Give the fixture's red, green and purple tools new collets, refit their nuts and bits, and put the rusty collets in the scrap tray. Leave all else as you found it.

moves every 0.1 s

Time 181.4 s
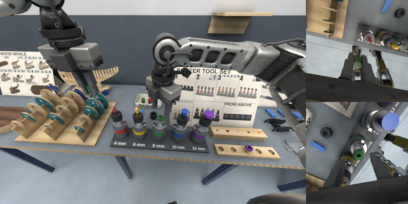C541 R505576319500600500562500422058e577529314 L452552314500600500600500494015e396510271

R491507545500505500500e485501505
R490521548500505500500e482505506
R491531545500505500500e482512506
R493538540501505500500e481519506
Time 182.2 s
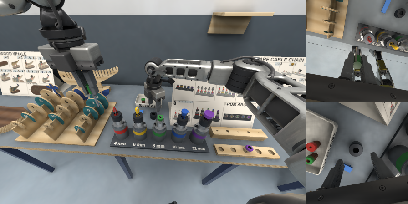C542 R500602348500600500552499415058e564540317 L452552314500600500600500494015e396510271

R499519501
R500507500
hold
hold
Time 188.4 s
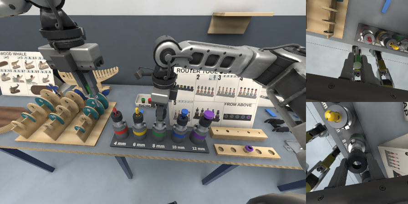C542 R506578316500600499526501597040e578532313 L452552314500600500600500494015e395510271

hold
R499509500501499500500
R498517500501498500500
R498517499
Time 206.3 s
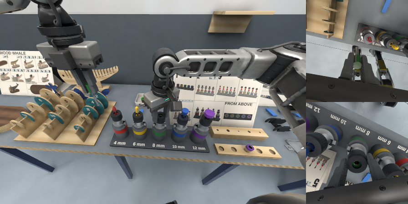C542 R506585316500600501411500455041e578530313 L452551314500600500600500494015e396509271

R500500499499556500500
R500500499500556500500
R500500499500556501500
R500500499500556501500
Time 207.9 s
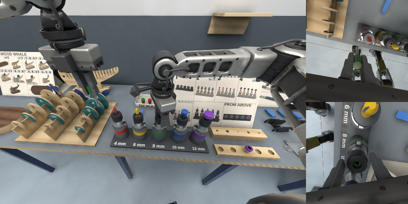C542 R506586316500600500470500595054e578529313 L452552314500600500600500494015e395510271

R500500500500477500500
R500500500500456500500
R500500500500446500500e501501500
R500500500500444500500
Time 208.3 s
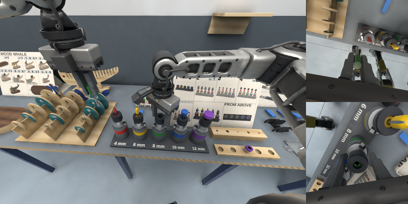C542 R506586316500600500426501567054e578530313 L452552314500600500600500494015e395510271

R500499500500443500500
R500500500500443500500
R500500500500443500500
R500500500500443500500
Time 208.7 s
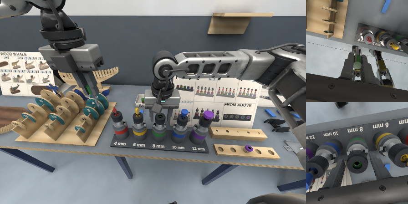C542 R506586316501600500401501490054e578531313 L452552314500600500600500494015e395510271

R500500500501443501500e502500499
R500500500500443501500
R500500500500443500500
R500500500500443500500
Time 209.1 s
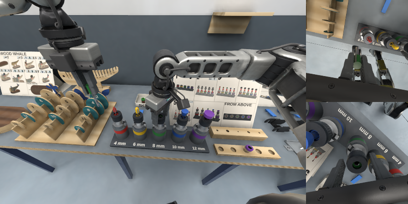C542 R506586316500600500441500419054e578531313 L452552314500600500600500494015e395510271

R500500500501443500500
R500500500501443500500
R500500500500443500500e499499500
R500500500500443499500
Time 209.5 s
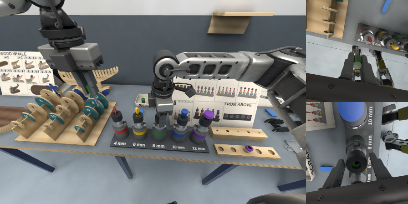C542 R506586316500600500521500402054e578532313 L452552314500600500600500494015e396510271

R500500500500443500500
R500500500500443500500
R500500500500443500500
R500500500500443500500
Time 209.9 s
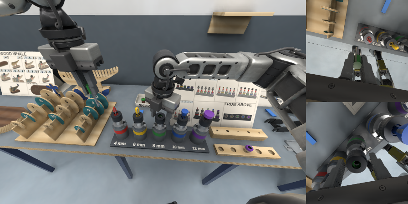C542 R506586316500600500587500450054e578534313 L452552314500600500600500494015e395510271

R500500500500443500500
R500500500500443500500e500499500
R500500500501443500500
R500500500501443500500
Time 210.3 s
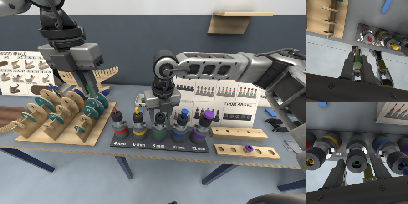C542 R506586316500600500598500521054e578534313 L452552314500600500600500494015e396510271

R500500500500444500500
R500500500500445499500
R500500500500450499500
R500500500500458500500
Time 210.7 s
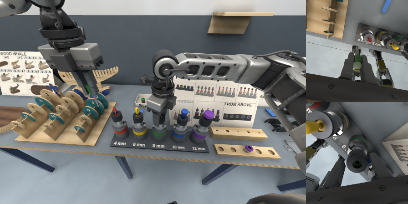C542 R506586316500600500544500590054e578535314 L452552314500600500600500494015e396510271

R500500500500475500500
hold
hold
R500500500500500500460
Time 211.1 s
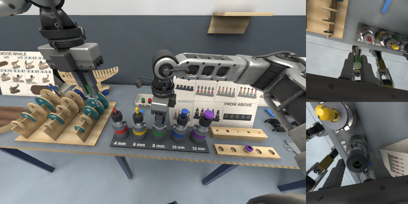C542 R506586316500600500524500597054e578536314 L452552314500600500600500494015e396510271

R500500500500500500460
R500500500500500500460
hold
R500500500500504500500
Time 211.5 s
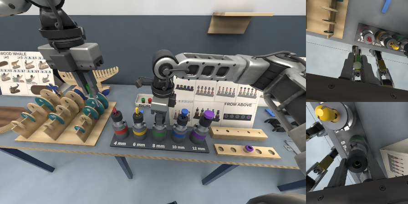C542 R506586316500600500524500597041e578536314 L452552314500600500600500494015e396510271

R500500500500522500500e500497500
R500500500501542500500
R500500500501552500500
R500500500500553500500e501497499
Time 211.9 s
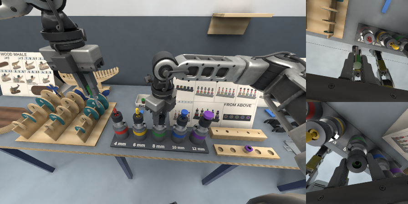C541 R506586316500600500575500566041e578536314 L452552314500600500600500494015e395510271

R500500500500554500500
R500500500500554500500
R500500500500554500500
R500500500500554500500
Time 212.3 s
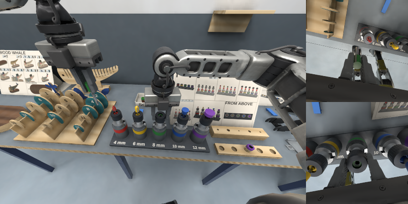C542 R506584316500600500600500494041e578532313 L452550314500600500600500494015e396509271

R500500500500554500500
R500500500500553500500
R500500500500553500500
R500500500500554500500e501495500
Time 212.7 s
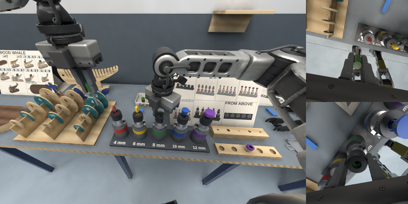C542 R506584316500600500566500425041e578532313 L452550314500600500600500494015e396509271

R500500500500554500500
R501500500500554500500
R501500500500554500500
R501500499500554500500
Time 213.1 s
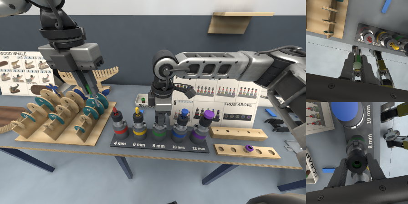C542 R506586316500600500493500400041e578532313 L452552314500600500600500494015e396510271

R501500499500554500500
R500500499500554500500e499495500
R500500499499554500500
R500500499499554500500
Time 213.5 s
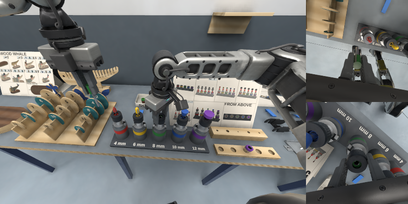C542 R506586316500600500424500435041e578531313 L452552314500600500600500494015e396510271

R500500499500553500500
R500500499500553500500
R500500499500554501500e502495499
R500500499500554501500
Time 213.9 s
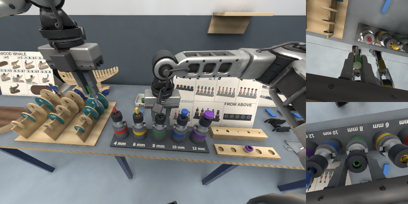C542 R506586316500600501400500508041e578530313 L452552314500600500600500494015e395510271

R500500499499554501500
R500500499499554500500
R500500499499554500500
R500500499500550500500
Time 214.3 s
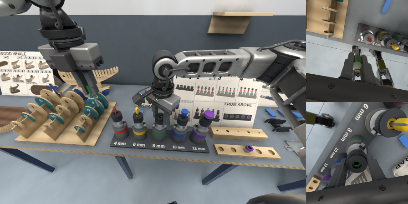C542 R506586316500600500435500576041e578529313 L452552314500600500600500494015e396510271

R500500499500532501500
R500500500500514500500
hold
hold
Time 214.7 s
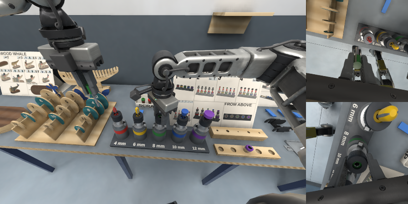C542 R506586316500600500450500586041e578529313 L452552314500600500600500494015e396510271

R501500500500501500515
hold
hold
hold
R500498500
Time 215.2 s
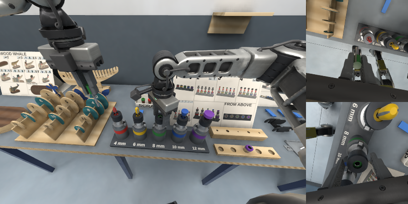C542 R506586316500600500450500587056e578529313 L452552314500600500600500494015e396510271

R500488500
R500476500
R504464500
R510458499500500500506e508479493 L502500500
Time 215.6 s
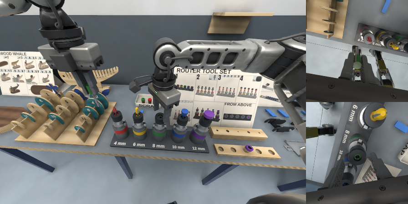C542 R507577316500600500451500587056e579525312 L452552314500600500600500494015e396510271

R525465498e522483487 L514500500
R539477498 L528500501
R548488498 L543499502
R550493497 L551500502
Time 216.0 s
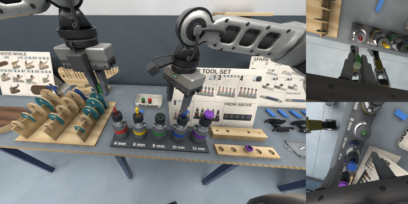C542 R521566315500600500451500587062e592522305 L462552315500600500600500494015e403508276

R551494496 L554500502
R550494497 L555500502
R550494497 L555500501
R550494497 L555501501e547495513
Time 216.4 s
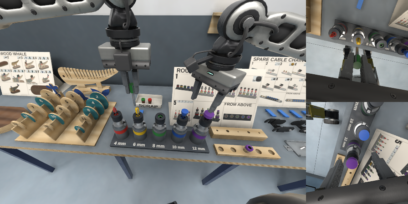C542 R542563313499600500451500587062e609526291 L486552315499600500600501494015e421506285

R550494497 L553506502e546498510
R547495497 L548512502e542503509
R537500498 L532519501e527508507
R524504499 L515522501e511509505
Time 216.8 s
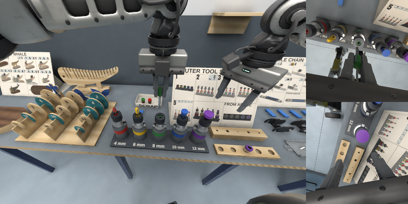C541 R561562312499600500450499587062e619530276 L505557316499600500600501494015e438507289

R512504499 L503516500
hold
L499500500
hold
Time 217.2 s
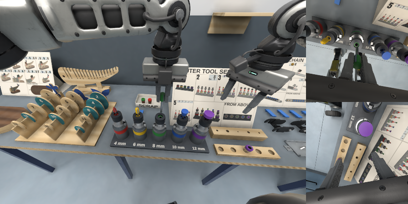C542 R565563312500600500451500587062e620532273 L506561316500600500600500494015e439509290

L500501500
L499509500
L499516501
L499517501
